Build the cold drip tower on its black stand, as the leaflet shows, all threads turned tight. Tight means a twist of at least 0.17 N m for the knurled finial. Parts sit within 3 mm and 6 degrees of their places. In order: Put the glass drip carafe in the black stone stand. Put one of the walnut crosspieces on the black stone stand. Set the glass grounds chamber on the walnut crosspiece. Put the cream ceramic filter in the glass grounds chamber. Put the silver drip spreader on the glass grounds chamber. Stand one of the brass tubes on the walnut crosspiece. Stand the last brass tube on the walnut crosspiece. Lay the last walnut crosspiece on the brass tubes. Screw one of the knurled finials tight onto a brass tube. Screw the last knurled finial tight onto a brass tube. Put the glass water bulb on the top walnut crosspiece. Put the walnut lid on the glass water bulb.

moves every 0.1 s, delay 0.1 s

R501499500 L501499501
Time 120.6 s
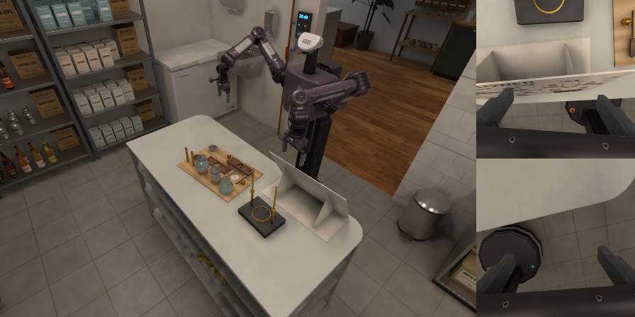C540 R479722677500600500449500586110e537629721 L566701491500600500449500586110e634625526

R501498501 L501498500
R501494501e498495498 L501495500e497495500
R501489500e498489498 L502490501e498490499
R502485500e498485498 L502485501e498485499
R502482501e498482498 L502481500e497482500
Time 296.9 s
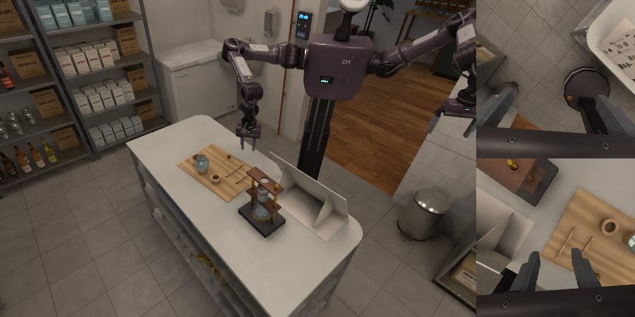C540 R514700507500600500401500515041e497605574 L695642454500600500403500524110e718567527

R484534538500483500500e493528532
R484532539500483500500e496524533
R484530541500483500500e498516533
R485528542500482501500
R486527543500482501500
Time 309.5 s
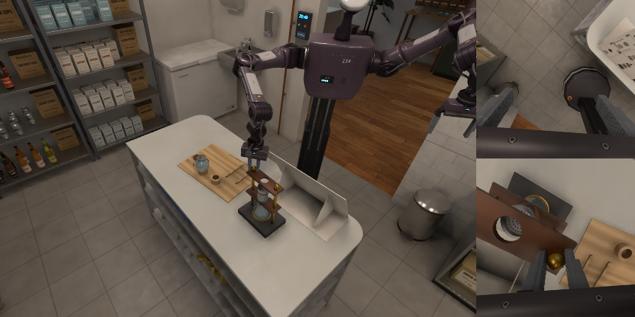C540 R520704474499600500407499537024e510612544 L695642454500600500403500524110e719567527

R500501502499530500500
R500501502500510500500
hold
hold
hold
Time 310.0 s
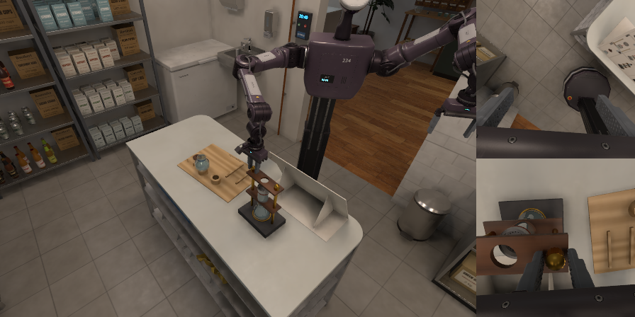C540 R520704474499600500434499575031e510614544 L695642454500600500403500524110e719566527

R500499502500496500500
R500499502500478500500
R501499502500459500500
R501498501500451500500e505492495
R500499501500449500500
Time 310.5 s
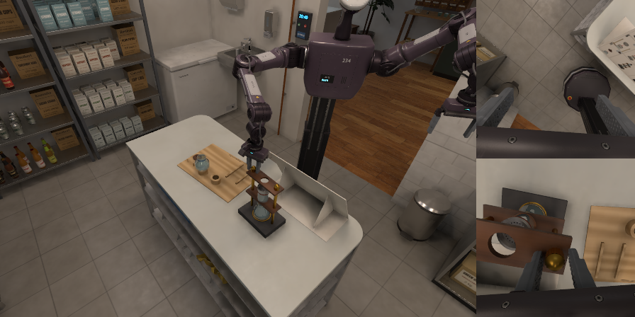C540 R520704474499600500413500549034e510613545 L695642454500600500403500524110e719566527

R500499501500449500500
R500499502500449501500e505492495
R501499502500449501500
R500499501500450500500e506490495
R500500502501450500500
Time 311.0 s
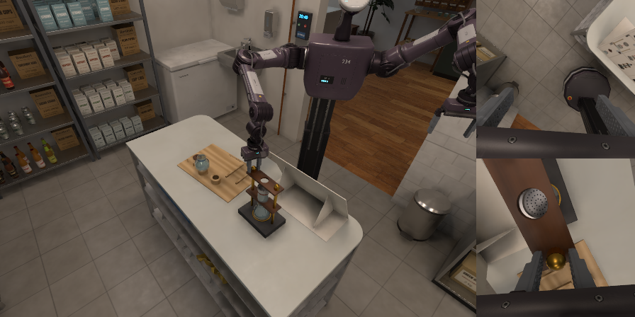C540 R520704474499600499411499454034e511608544 L695642454500600500403500524110e719567527

R500499502500449501500e504499495
R500499501500449500500
R500500502500450500500e503501496
R500499501500449501500e502503497
R500500503500449501500
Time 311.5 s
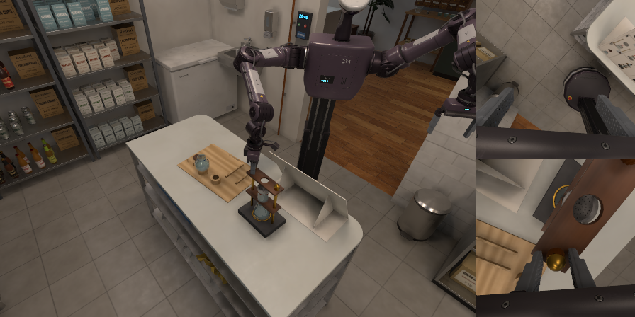C540 R520704474500600500479500402034e512605543 L695642454500600500403500524110e719567527

R500499502500450500500e502502497
R500499501500449500500
R500500502500449500500e503504495
R500499502500449501500
R499499502500450501500e503501496
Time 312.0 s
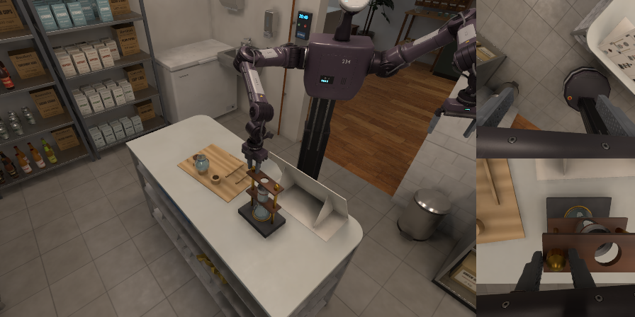C540 R520704474500600499576499435034e512605543 L695642454500600500403500524110e719567527

R500499501501449500500
R500500502501449500500e503502496
R501499501500449500500
R500499502500450500500e502503497
R500499501500450500500
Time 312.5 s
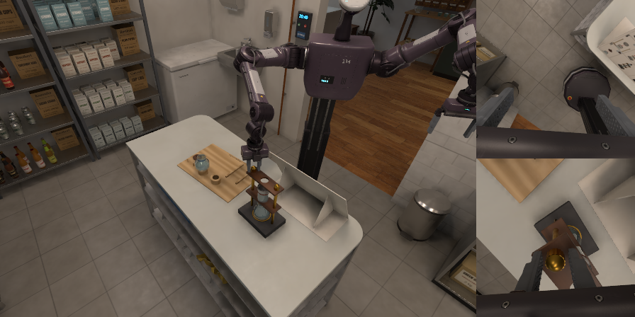C540 R520704474500600500596500527034e513605543 L695642454500600500403500524110e719567527

R500500502500449500500e502502497
R500499502500449500500e502504496
R500499502500449500500e503504495
R500499501500453501500
R500499501500471501500
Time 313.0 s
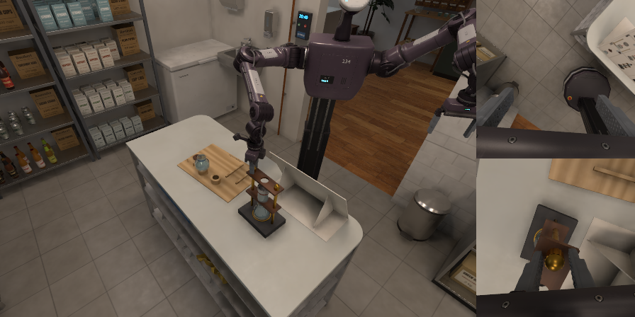C540 R520704474500600500531500595034e512605543 L695642454500600500403500524110e719567527

hold
hold
R500500502500500500478
hold
hold
hold
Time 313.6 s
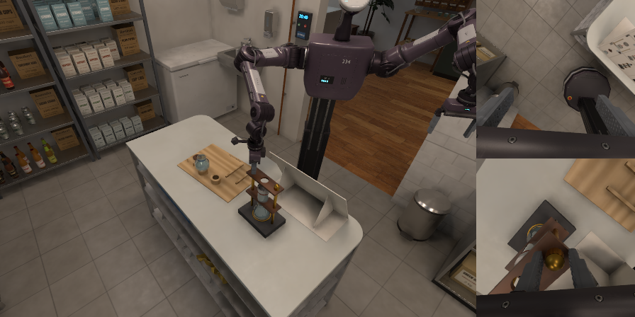C540 R520704474499600500505500600034e513604543 L695642454500600500403500524110e719567527

hold
hold
hold
hold
R500499503500522499500
R500499503500544499500
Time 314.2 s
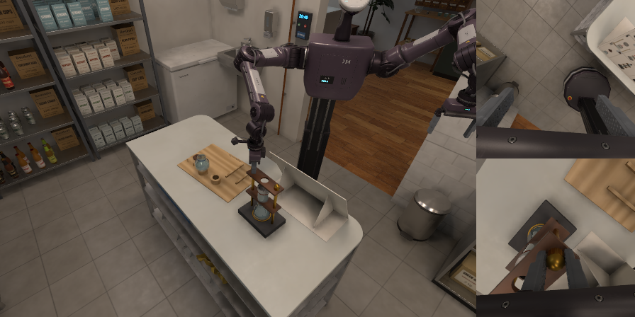C540 R520704474499600500505500600023e513604543 L695642454500600500403500524110e719567527

R500499503500551500500
R500499503499551500500
R500499502499551500500
R500499502499551500500
R500499502499551500500
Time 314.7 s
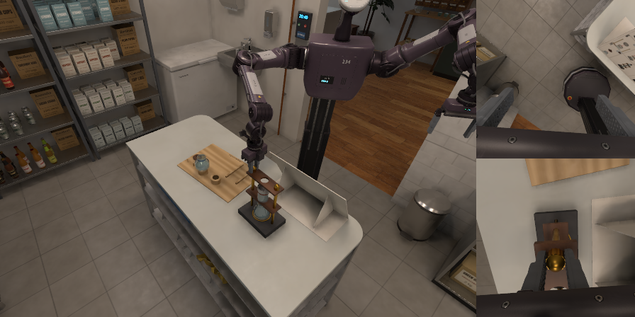C540 R520704474500600500582500557023e511610544 L695642454500600500403500524110e719567527

R500499502499550500500e503502496
R500499502500550500500
R500499502499551500500e503502496
R500499502499551500500e503500496
R500499502499550500500e504500495
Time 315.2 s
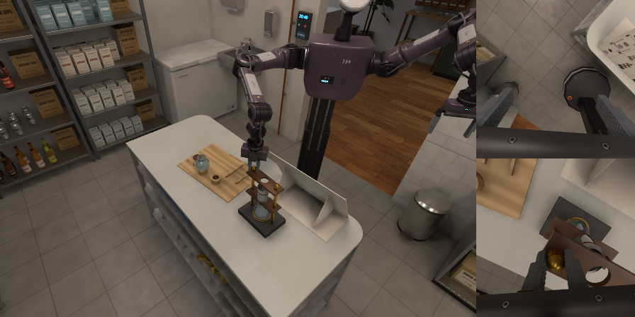C540 R520704474499600500593500463023e510612545 L695642454500600500403500524110e719567527

R500499502499551500500e503498497
R500499502499551499500
R499499502499550499500e502502497
R499499502499550500500
R499499502499551500500e504499495
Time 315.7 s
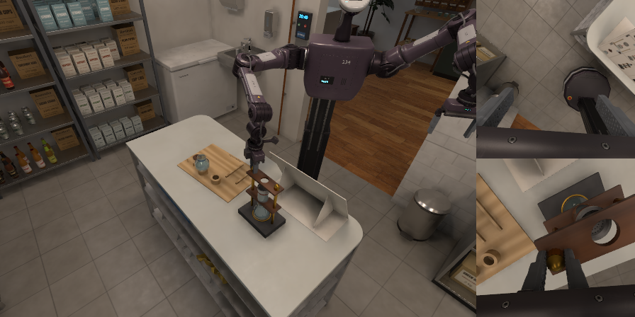C540 R520705474499600500522500402023e510612545 L695642454500600500403500524110e719567527

R499499502499551500500
R499499503499551500500e502500498
R499499503499551500500
R499499503499550500500e503500496
R499499503499551500500e503498496
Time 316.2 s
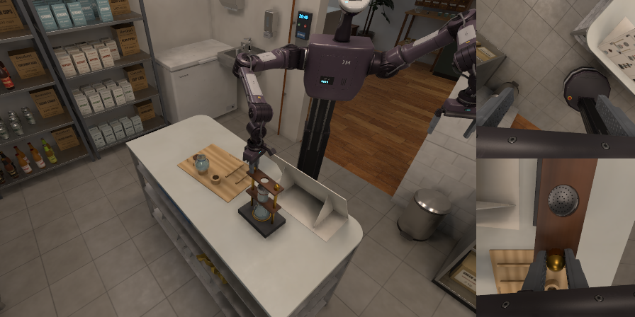C540 R520705474499600500431499428023e510612544 L695643454500600500403500524110e718567527

R500499503499551500500
R500499503499550500500e503502496
R500499503499550500500e503498497
R500499504500551500500e503498497
R500499504500551500500e503502496
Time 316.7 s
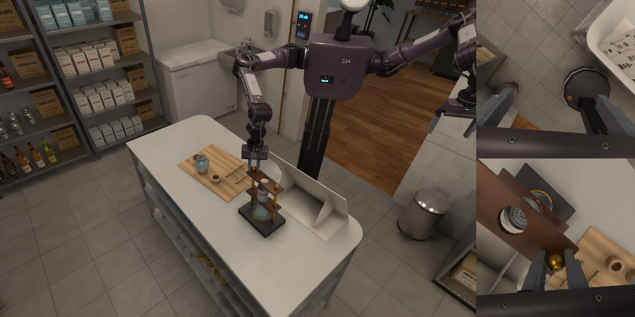C540 R520705474499600500401499517023e510612544 L695642454500600500403500524110e719567527

R500499503500547500510
R500499503500529500500
hold
R500499503500501500500
hold
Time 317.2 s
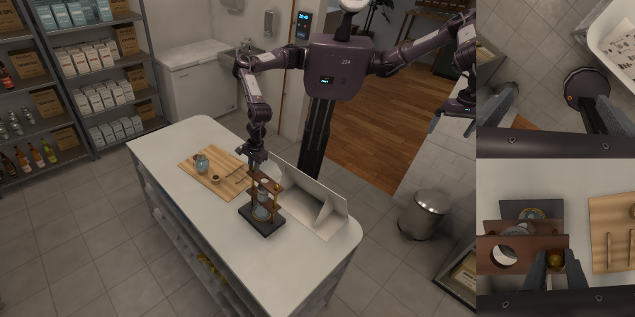C540 R520705474499600500432499573028e510613544 L695642454500600500403500524110e719567527

hold
R501499501500496500500
R501499501500478500500
R500499501500459500500
R500499502500451500500e505490495
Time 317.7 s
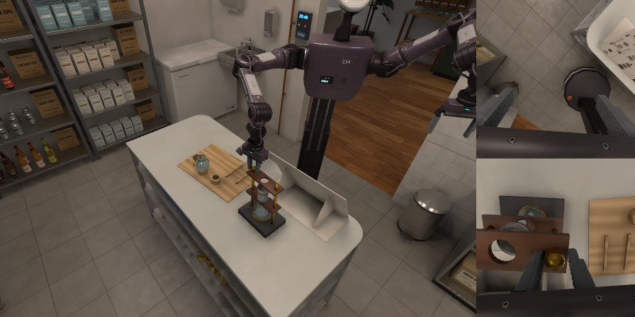C540 R520704474499600500422499562033e510613544 L695642454500600500403500524110e718567527

R501500502501449500500
R501499501501449501500
R500499501500449500500
R500499501500449500500
R499499502500450500500
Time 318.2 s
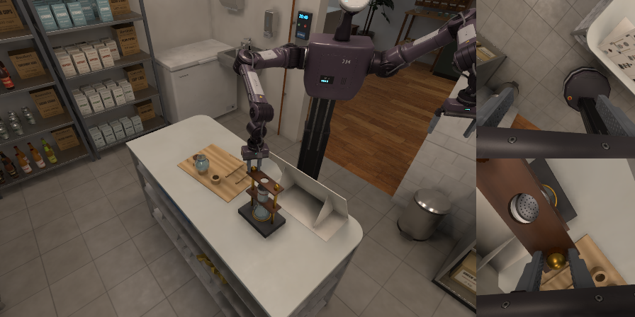C540 R520704474499600500402499480033e511608544 L695642454500600500403500524110e719567527

R500500502500450500500
R500500502500449501500e504499495
R501499501500449501500
R500499502501449500500e503502496
R500499502501449500500
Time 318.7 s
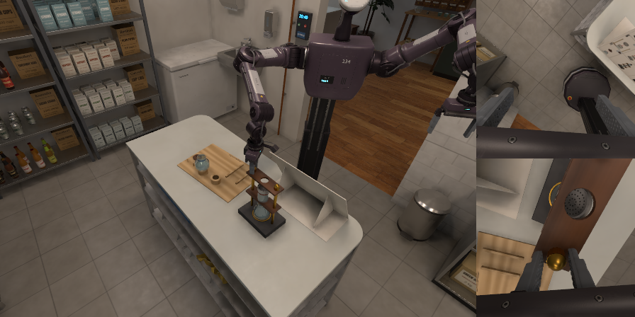C540 R520705474499600499471499404033e512605543 L695642454500600500403500524110e719567527

R499500502500450500500e501503498
R500499501500449500500
R500499502500449501500e501503498
R501499501500449501500
R500500502501450500500e503502496
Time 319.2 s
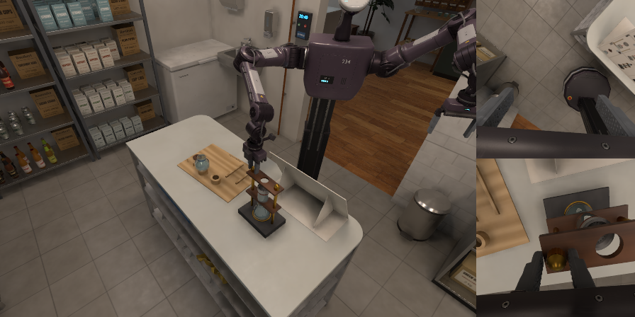C540 R520705474499600500556500417033e512605543 L695642454500600500403500524110e719567527

R500499501500450500500
R500500502500449500500e502502497
R500499502500449500500
R499499502500450500500e503504495
R500499501500449501500e502505496
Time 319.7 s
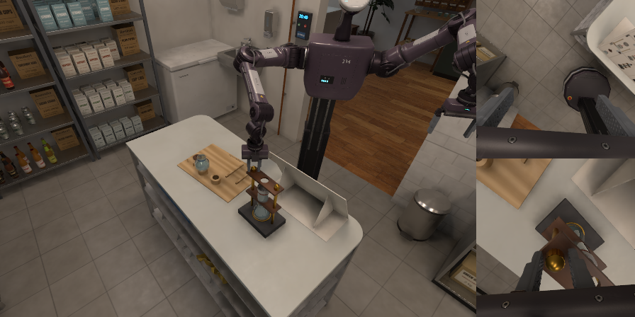C540 R520705474500600500599500510033e512605543 L695642454500600500403500524110e719567527

R500499502501449501500
R501499502501449500500e504501495
R500499501500449500500
R500500502500450500500
R500499501501453500500
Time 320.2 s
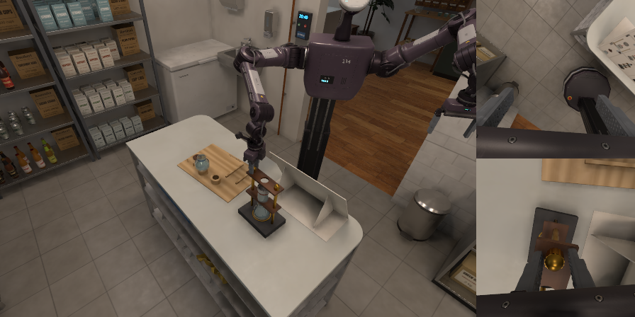C540 R520705474500600500555500583033e512605543 L695642454500600500403500524110e719567527

R500499501500471500500
R500499501500490500500
hold
R500499502500500500479
hold
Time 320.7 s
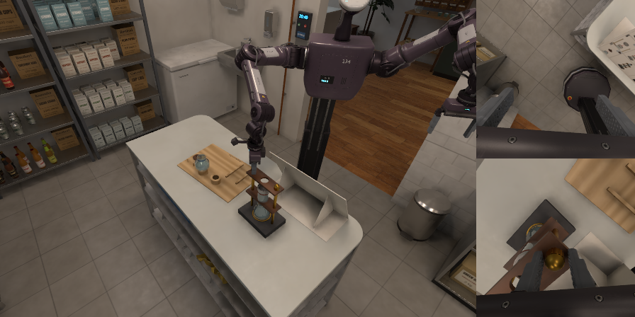C540 R520705474499600500503500600033e514602542 L695642454500600500403500524110e719567527

hold
hold
hold
hold
hold
hold
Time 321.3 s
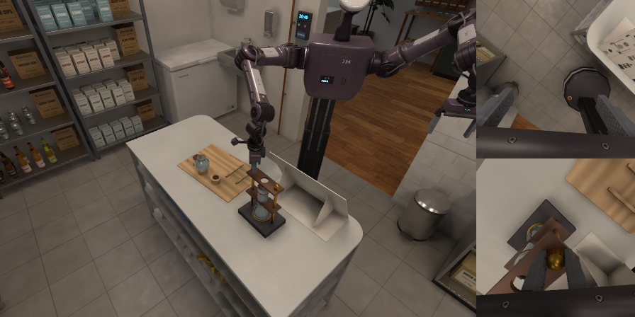C540 R520704474499600500503500600023e514602542 L695642454500600500403500524110e719567527

R500499503500522500500
R500500503500544500500
R500500503499551500500
R500499503499551500500
R500499503499551500500
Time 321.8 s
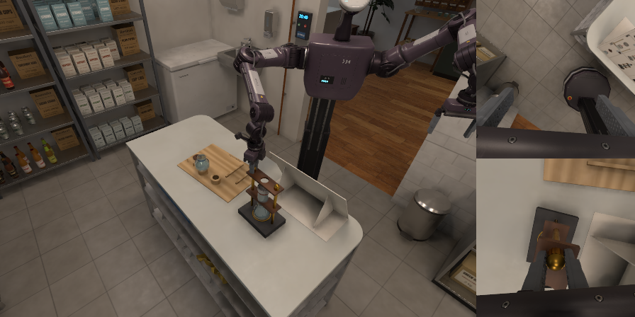C540 R520705474499600500560500580023e512605543 L695642454500600500403500524110e719567527

R500499503499551500500
R500499503499551500500
R500499503499551500500
R500499503499551500500e501505498
R500499503499551500500
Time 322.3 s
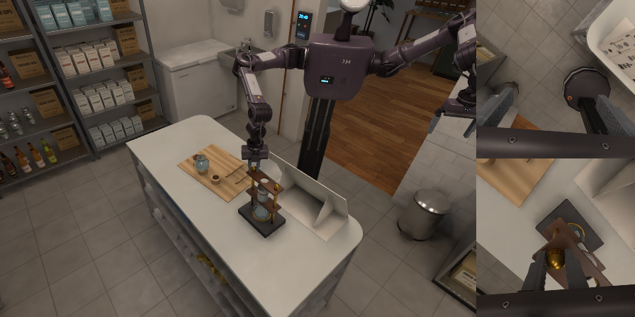C540 R520705474500600500600500495023e510611544 L695642454500600500403500524110e719567527

R500499503499551500500e504503495
R500499503500551500500e504499495
R500499503500551500500e503501496
R500499503499551500500e504500495
R500499503499551500500
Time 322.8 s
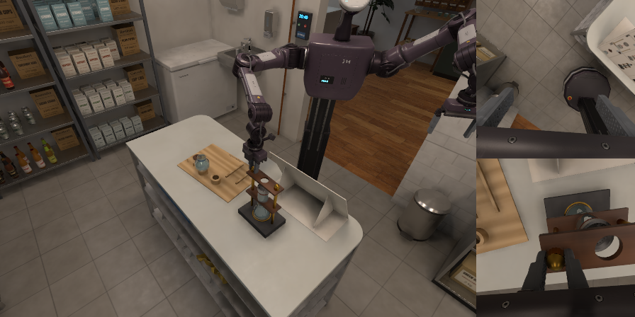C540 R520705474499600500551500414023e510612544 L695642454500600500403500524110e719567527

R500499503499551500500e503500497
R500499503499551500500
R500499503499551500500e503500496
R500499503499551499500
R500499503499551499500e503502496
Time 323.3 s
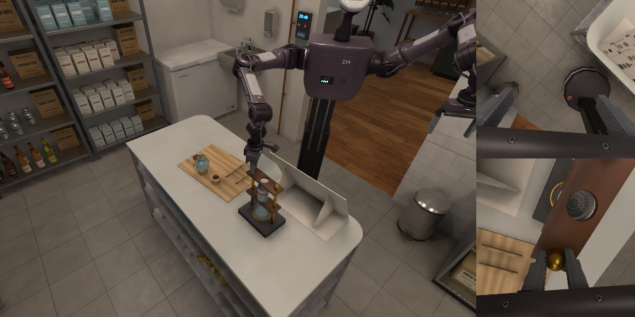C540 R520705474499600500458500409023e510612544 L695642454500600500403500524110e719567527

R500499503499551500500e503501496
R500499503499551500500e503499497
R500499503499551500500e503499497
R500499503500551500500
R500499503500551500500e503500496
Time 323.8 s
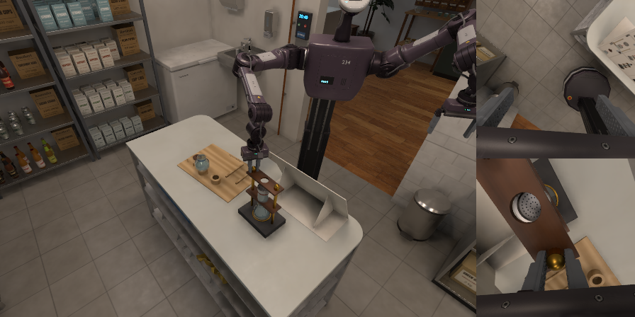C540 R520705474499600500401499484023e510611544 L695642454500600500403500524110e719567527

R500499503499551500500
R500499503499551500500
R500499503500547500510
R500499503500529500500
R500499503500510500500
